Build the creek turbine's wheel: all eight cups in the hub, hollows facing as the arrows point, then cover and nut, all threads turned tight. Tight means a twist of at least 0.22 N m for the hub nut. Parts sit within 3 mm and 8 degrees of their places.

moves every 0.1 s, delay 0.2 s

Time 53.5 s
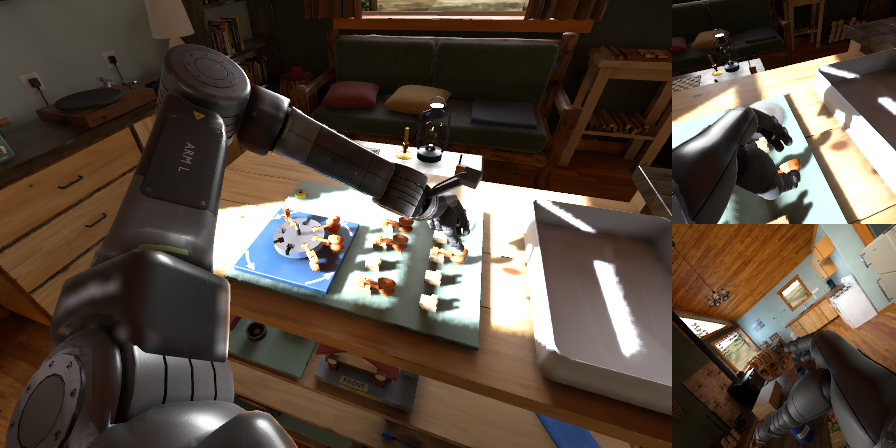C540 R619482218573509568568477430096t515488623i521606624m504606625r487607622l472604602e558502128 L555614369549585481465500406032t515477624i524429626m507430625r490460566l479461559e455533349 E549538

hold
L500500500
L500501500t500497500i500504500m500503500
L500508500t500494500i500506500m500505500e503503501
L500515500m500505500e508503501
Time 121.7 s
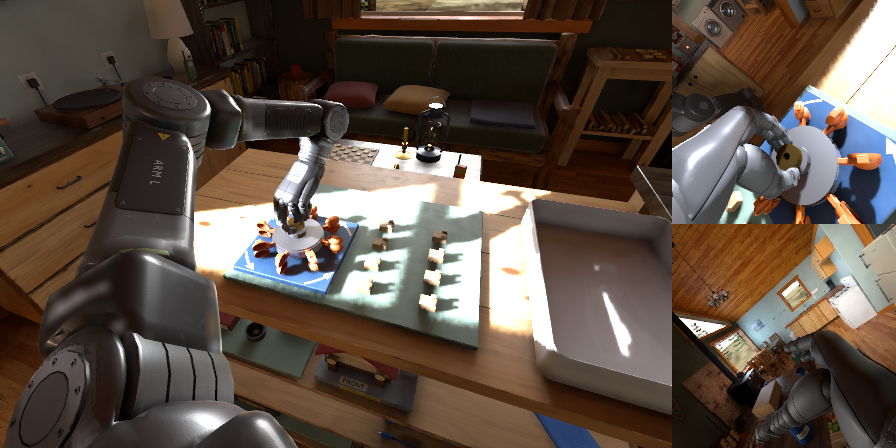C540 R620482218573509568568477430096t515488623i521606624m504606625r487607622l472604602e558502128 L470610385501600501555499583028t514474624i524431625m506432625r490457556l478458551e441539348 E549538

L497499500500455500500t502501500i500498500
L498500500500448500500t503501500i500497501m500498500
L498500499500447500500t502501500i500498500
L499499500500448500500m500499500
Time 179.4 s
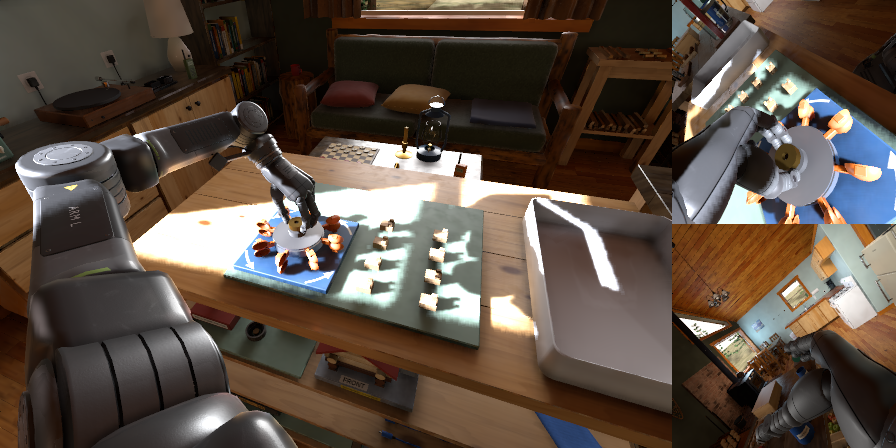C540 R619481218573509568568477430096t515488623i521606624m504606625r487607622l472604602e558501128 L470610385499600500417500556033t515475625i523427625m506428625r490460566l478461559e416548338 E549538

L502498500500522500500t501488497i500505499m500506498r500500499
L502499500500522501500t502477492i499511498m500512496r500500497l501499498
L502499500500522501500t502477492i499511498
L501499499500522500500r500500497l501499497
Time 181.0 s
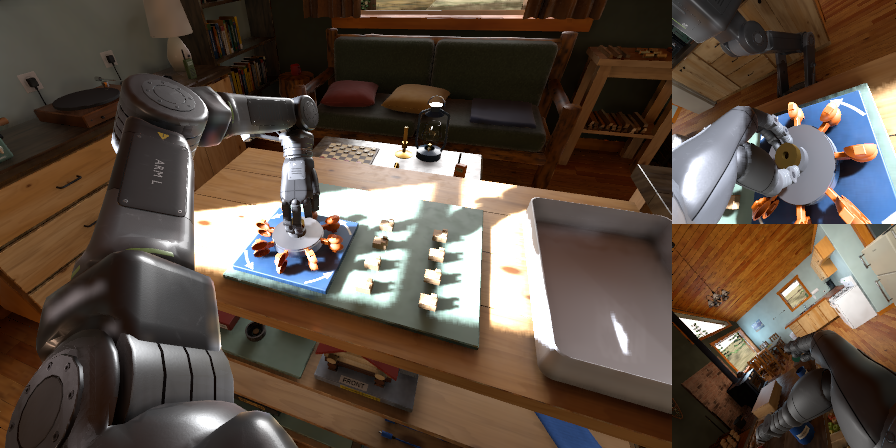C540 R619482218573509568568477430096t515488623i521606624m504606625r487607622l472604602e557501128 L470610385499600500500500600026t516471624i524430625m506430625r490459557l478458551e440538348 E549538

L499498499500507501500
L499498499500508501500
L500499499500499500500
hold
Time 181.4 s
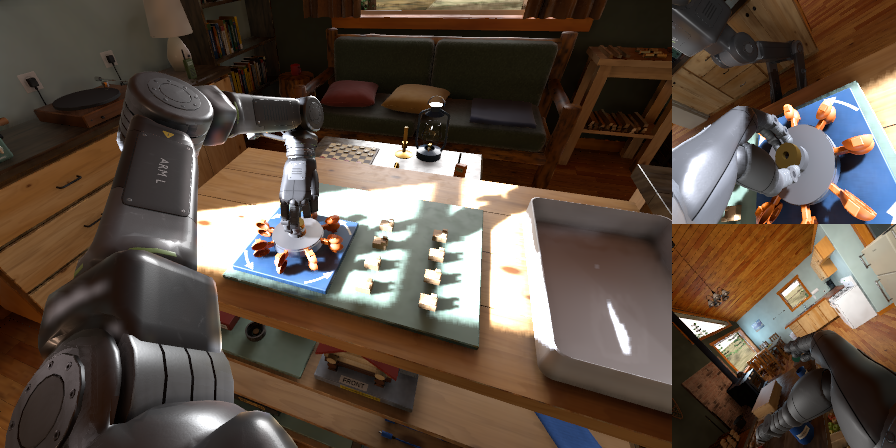C540 R619482218573509568568477430096t515488623i521606624m504606625r487607622l472604602e557501128 L470610385499600500511500599026t517471624i524429625m506431625r490457555l478458550e441538348 E549538

hold
hold
Lt500471488m500512496
hold
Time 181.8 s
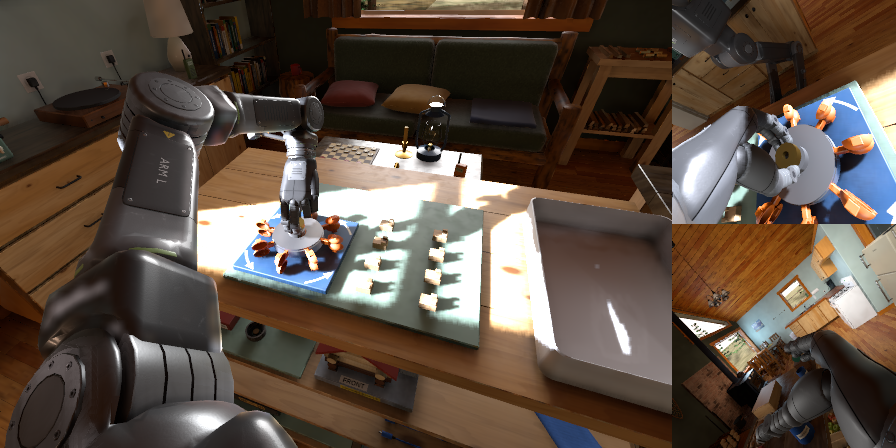C540 R619482218573509568568477430096t515488623i521606624m504606625r487607622l472604602e557501128 L470610385500600500509500600026t517471624i524429625m506430625r490457555l478458550e441538348 E549538

L500499499500504500500
L501499499500508500500
L501499499500510500500
L500499499500511500500
L500499499501511500500
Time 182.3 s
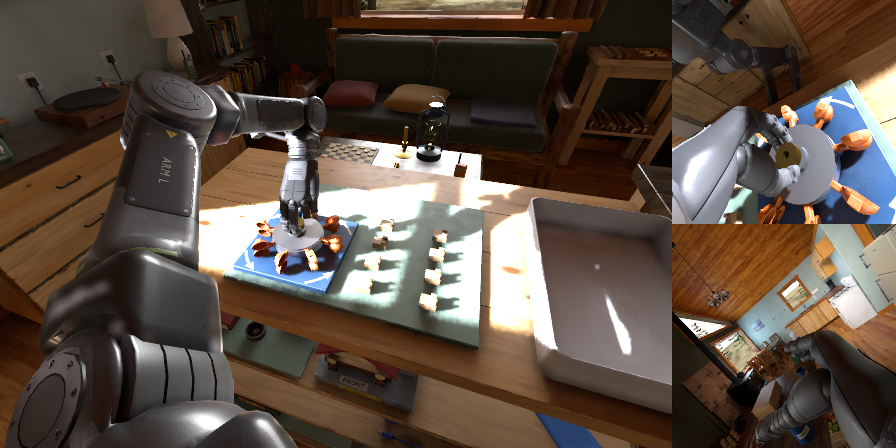C540 R619482218573509568568477430096t515488623i521606624m504606625r487607622l472604602e557501128 L470610385500600500518500598026t518471624i524429625m506431625r490457555l478458550e442538348 E549538

L500499499501511501500t498471488i498515496
L500499499500511501500
L500499499500511500500
L500499499500508500500t496471488
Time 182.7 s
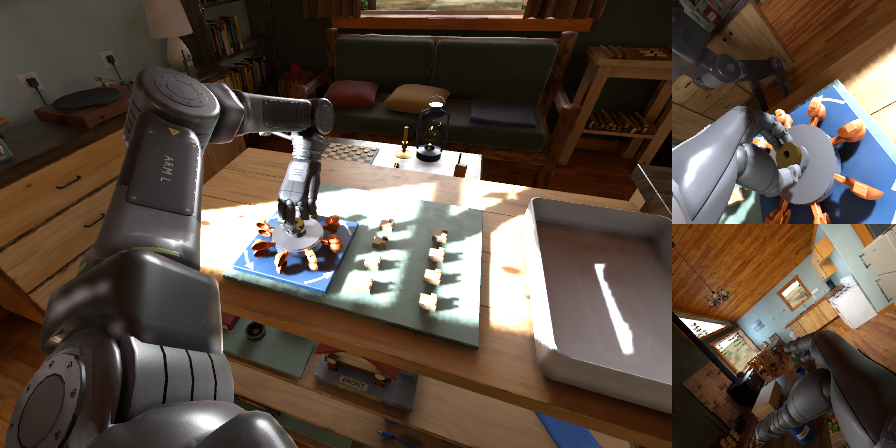C540 R619482218573509568568477430096t515488623i521606624m504606625r487607622l472604602e557501128 L471610385500600500533500594026t518471624i524429625m506431625r490457555l478458550e444537348 E549538

L499499499500506500500
L499499499500505500500
L499499500501504500500
L499499500501504500500
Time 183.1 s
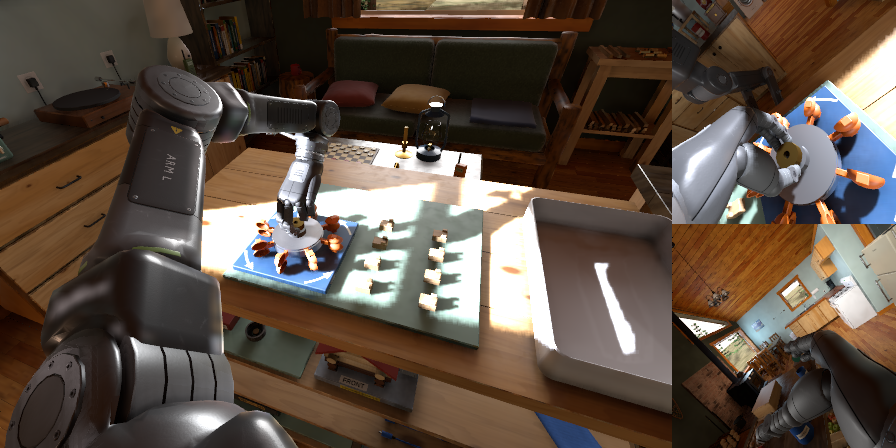C540 R619482218573509568568477430096t515488623i521606624m504606625r487607622l472604602e557501128 L471610385500600500542500591026t518471624i524429625m506432624r490457555l478458550e444536348 E549538

L499499499500504500500
L499499500500504501500t495471488
L499499500500504501500
L499499500501505500500
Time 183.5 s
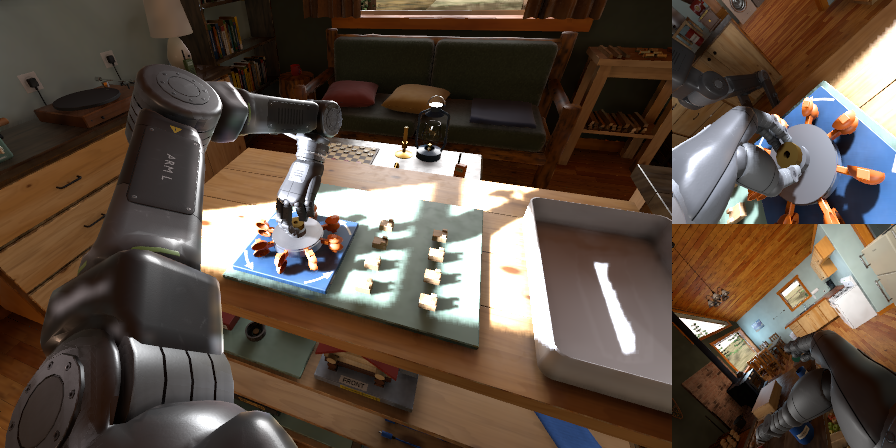C540 R619482218573509568568477430096t515488623i521606624m504606625r487607622l472604602e557501128 L471610385500600500546500589026t518471624i524429625m506432624r490457555l478458550e444536348 E549538

L499499500501505500500
L499499500500504500500t494471488
L499499500500505500500
L499499499500507500500
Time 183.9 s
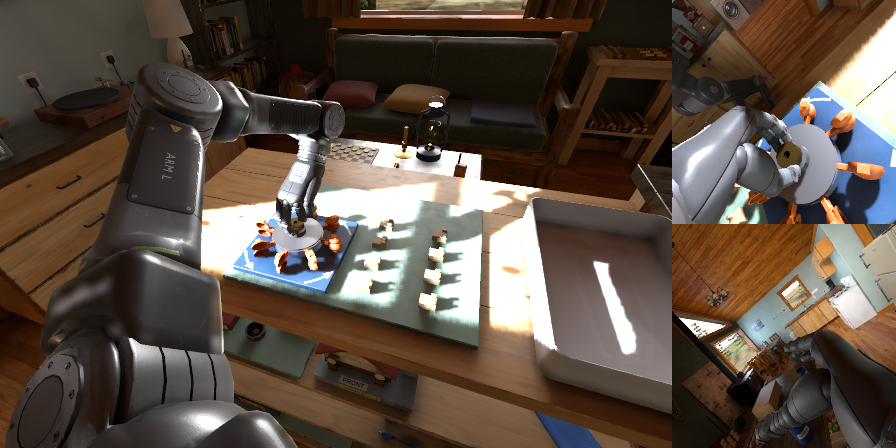C540 R619482218573509568568477430096t515488623i521606624m504606625r487607622l472604602e557501128 L471610385500600500550500586026t518471624i524429625m506432624r490457555l478458550e444536348 E549538

L499499499500509500500e493507500
L499499499500509501500e490513500
L499499499501506501500t493471489i498516496m501510497e492512501
L499499499501505500500e492510500
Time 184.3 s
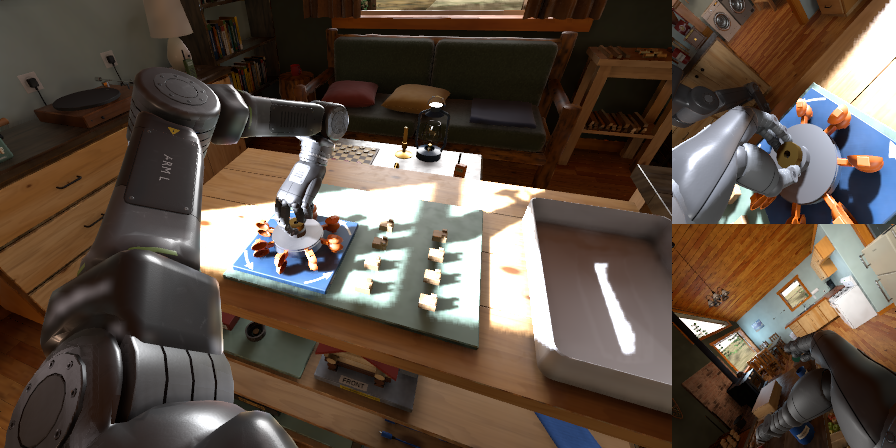C540 R619482218573509568568477430096t515488623i521606624m504606625r487607622l472604602e557501128 L471610385500600500560500580026t518471624i525429625m505432624r490457555l478458550e443538348 E549538

L499499499500505500500e494511501
L499499499500505500500e494512501
L500499499500504500500e495511501
L501499498e497506500
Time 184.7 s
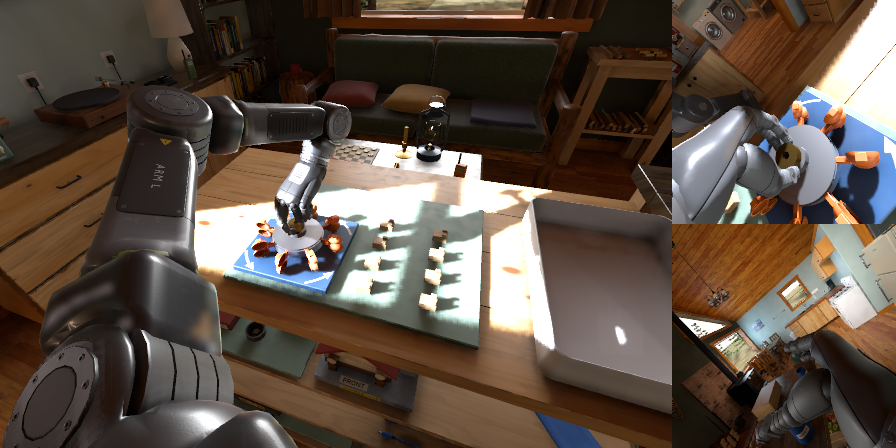C540 R619482218573509568568476430096t515488623i521606624m504606625r487607622l472604602e558501128 L471610385500600500564500577026t515472624i524431625m506431625r490457555l478458550e440543348 E549538

Lt496470488i498511497m500512495e498503500
hold
hold
L501499499500500500500
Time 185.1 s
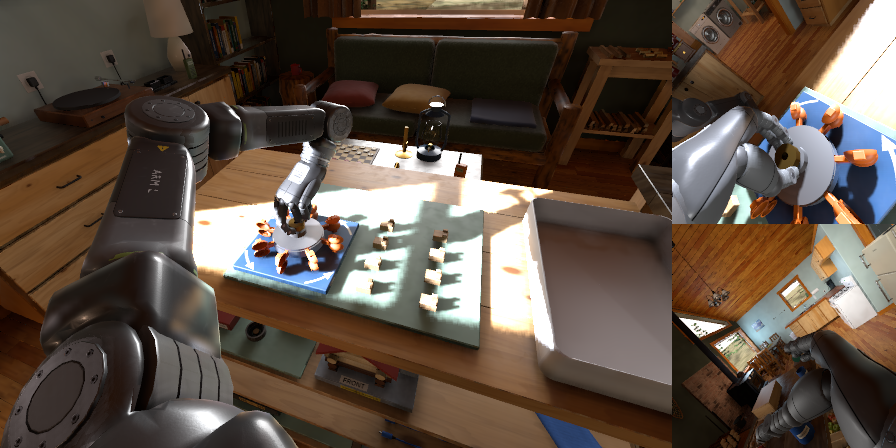C540 R620482218573509568568477430096t515488623i521606624m504606625r487607622l472604602e558501128 L471610385500600501565500576026t515472624i524431625m506430625r490457555l478458550e439545348 E549538

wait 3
L501499499500500500500
hold
L501499499
hold
L501499499500500500500
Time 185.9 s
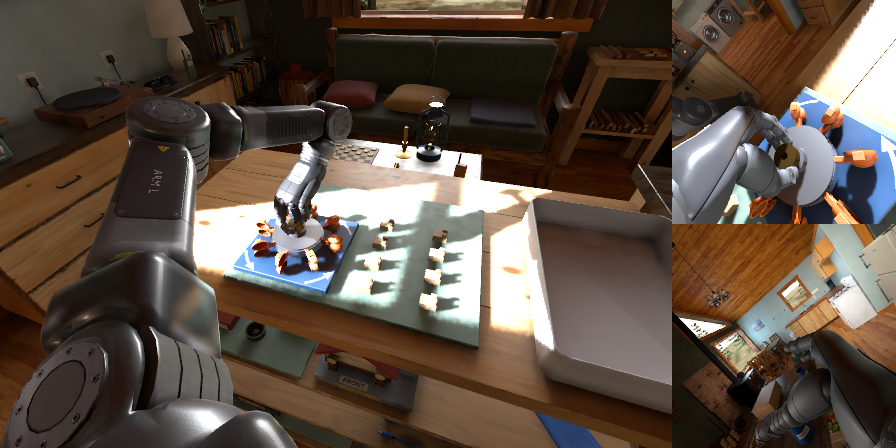C540 R619482218573509568568477430096t515488623i521606624m504606625r487607622l472604602e558501128 L470610385499600500564500577026t514472624i524431625m506430625r490457555l478458550e440545348 E549538

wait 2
L501499499
hold
L501499499500498500500t498483495i499507499m500507498
L502499498500491499500t500498500i500501500m500501500e501498500
L502499497500480499500t500501500i500499500m500499500e501494499
L502499497500468500500t500501500i500498500m500499500e501490498
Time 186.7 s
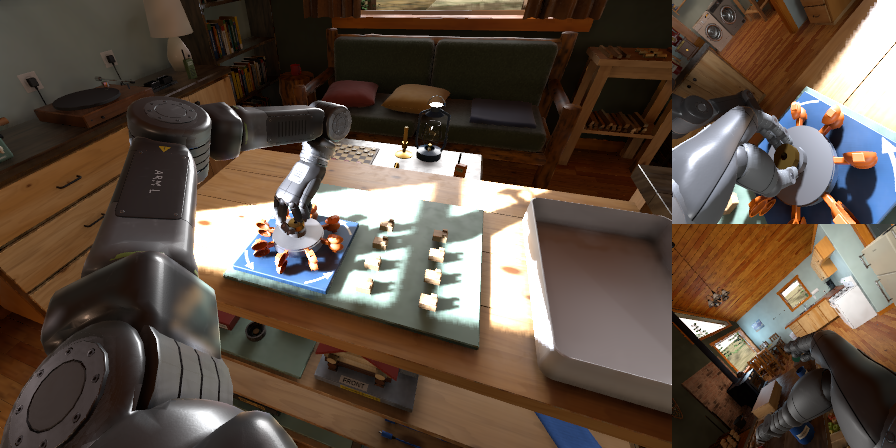C540 R619482218573509568568477430096t515488623i521606624m504606625r487607622l472604602e558501128 L470610385500600500560500580027t514472624i524431625m507429625r490457555l478458550e440544349 E549538

L501499499500459500500t500501500i500498500m500498500e499488497
L500498500501456500500t501501500i500498500m500497500e493488496
L498498500501455500500t501508499i500494500m500494500r500501502l500501501
L498498500500455500500t502509499m500496500r500502506l501502505
